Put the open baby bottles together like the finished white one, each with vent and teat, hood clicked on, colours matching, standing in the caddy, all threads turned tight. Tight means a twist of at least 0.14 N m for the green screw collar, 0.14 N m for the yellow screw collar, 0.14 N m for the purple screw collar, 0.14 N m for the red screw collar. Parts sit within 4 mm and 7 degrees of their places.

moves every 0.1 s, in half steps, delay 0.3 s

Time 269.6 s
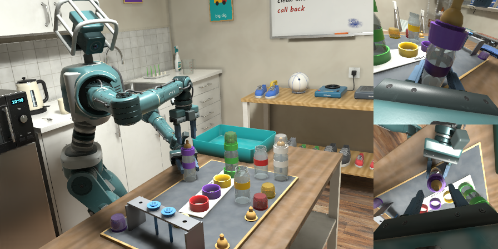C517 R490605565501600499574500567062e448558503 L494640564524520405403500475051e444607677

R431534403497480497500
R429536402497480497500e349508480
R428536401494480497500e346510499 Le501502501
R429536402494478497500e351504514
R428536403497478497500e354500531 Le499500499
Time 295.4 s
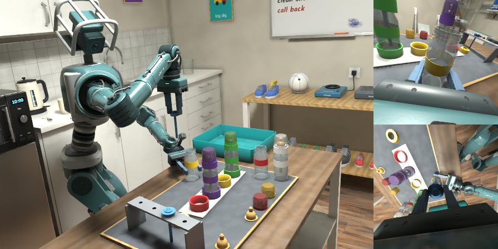C517 R484580560500600500422500562038e448558503 L497641565544520412411500455051e440612677

R515508513500496500500e517502508
R533530527500488500500e528508514
R549552538500480500500
R538554529500482500500
R518542513500488500500
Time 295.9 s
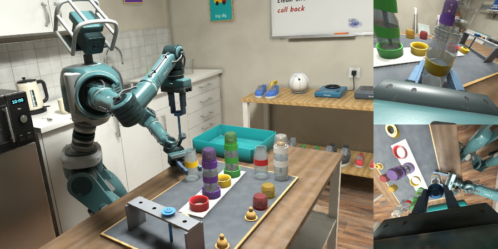C517 R487581563500600500419500559038e453559506 L497641565544520412411500455051e440612677

R503522503
hold
hold
hold
R501514499
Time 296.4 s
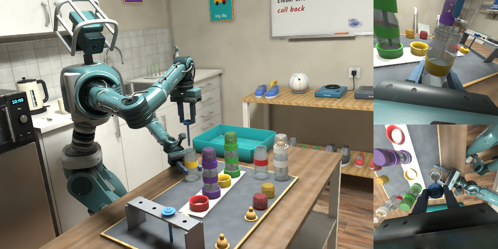C517 R494592568500600500413500549038e457562509 L497641565544520412411500455051e440612677

R504532498
R503558497
R501578499
R500584500
R500580500499498499500
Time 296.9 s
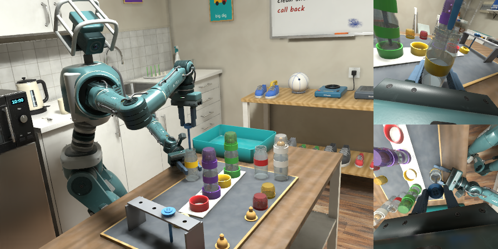C517 R494599568500600500413500549038e455564507 L497641565544520412411500455051e440612677

R501560499
R500540500
R500524500
R500518500500500500510
hold
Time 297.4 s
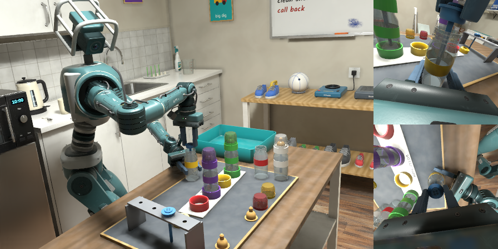C517 R494617568500600499413500549038e453567506 L497641565544520412411500455051e440612677

hold
R500502500
R500498500
R501486499501504499500
R507472495501510499496
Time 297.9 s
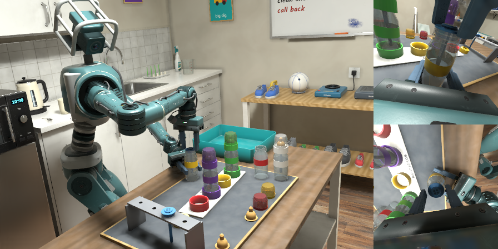C517 R494619568500600500413500549048e453567506 L497641565544520412411500455051e440612677

R526468477503522500500
R549474458503532500500
R567492440503542497500
R578510431503550497500
R582520423504552496500
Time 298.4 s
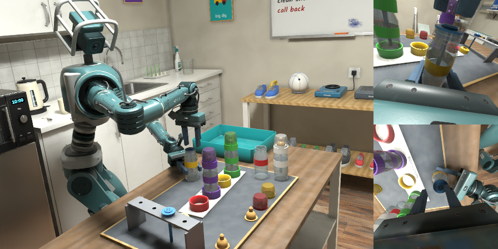C517 R502612562501600501424500565044e452566505 L497641565544520412411500455051e440612677

R581524419503552494500
R575526414501552496500e507498504
R569528408501554496500
R560528403501554493500
R551528398501554493500
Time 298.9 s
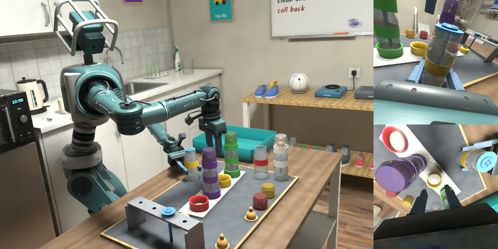C517 R521617543505600503458499591044e452566506 L497641565544520412411500455051e440612677

R544526394498552493500
R537528393497552495500
R529528392500552494500
R525530391500552494500
R520540400497550495500
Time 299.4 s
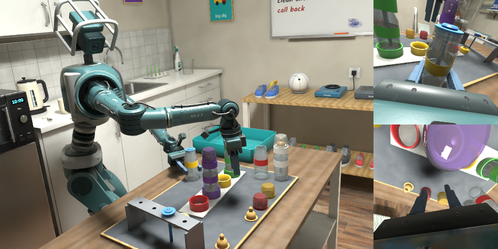C517 R535625515510599499507500600044e454568507 L497641565544520412411500455051e440612677

R517548416496546496500
R511546446497534497500
R507536474497520497500
R502520491497510497500
R501508499
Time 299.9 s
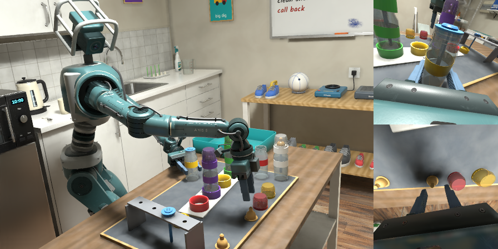C517 R540635491513599494548499588044e460572512 L497641565544520412411500455051e440612677

R500502500500500500500
hold
hold
R503514500
R503530500
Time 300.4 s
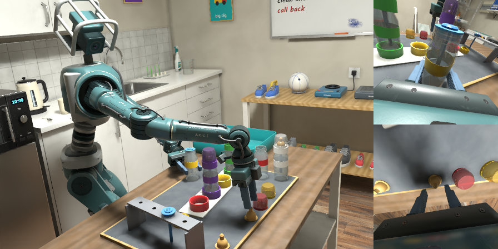C517 R540637490513599492552500586044e461573513 L497641565544520412411500455051e440612677

R500544500
R500546500
R500536500
R500520500500500500479
R499508499
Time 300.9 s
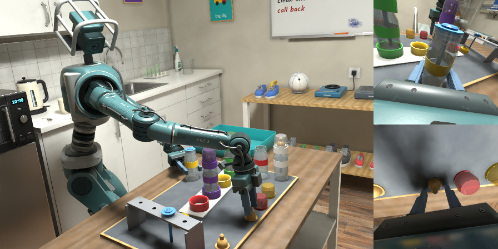C517 R540645490513599492552500586044e462577515 L497641565544520412411500455051e440612677

R500502500
hold
hold
hold
R500498500
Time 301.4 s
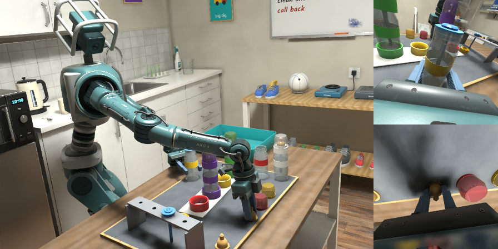C517 R540648490513599492552500586026e463578516 L497641565544520412411500455051e440612677

R500486500500496500500
R501466501500492500500
R502436504500478500500
R499410513501464501500e482460476
R496400531501458501500e476458473
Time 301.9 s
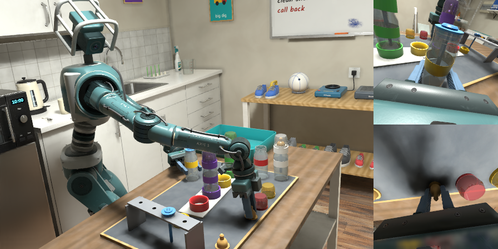C517 R540643491514599493547500588024e462576515 L497641565544520412411500455051e440612677

R492404554500454500500e472462472
R487422577500452500500
R481444596501454501500
R479464607501454501500
R475474609500454500500
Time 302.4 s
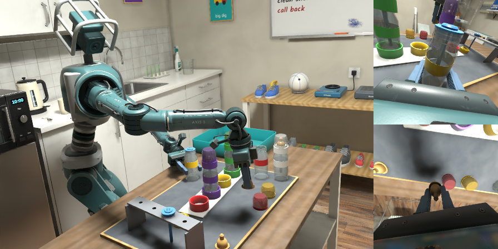C517 R538619505515599499508500600024e455567508 L497641565544520412411500455051e440612677

R468478608500454500500
R459478608501454501500
R451478606501452501500
R443478599501454501500
R433478596501454501500
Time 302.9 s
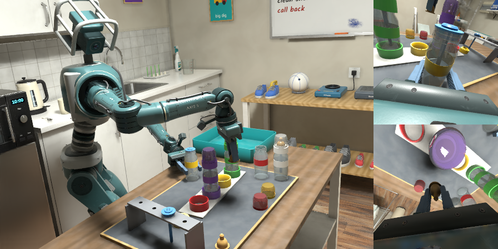C517 R528612534514599505465501594024e451565505 L497641565544520412411500455051e440612677

R429480592501452501500
R423480586501452501500
R419484581501454501500
R422496575501458501500
R430510566501460501500
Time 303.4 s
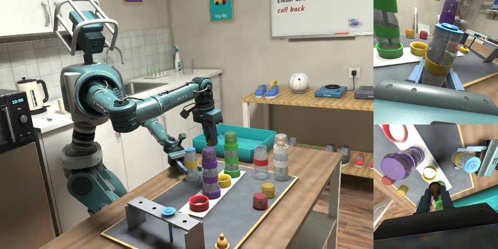C517 R511606556511599509431501573024e448563503 L497641564544520412411500455051e440612677

R453522547501470501500
R477526523501482501500
R493518507501492501500
R499508501
R500502500501500501500
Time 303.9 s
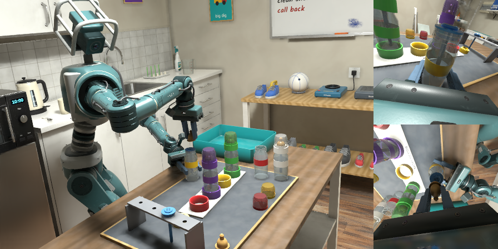C517 R495609570508599513412501548024e447564503 L497641564544520412411500455051e440612677

hold
hold
R498508493
R495518488
R495526490
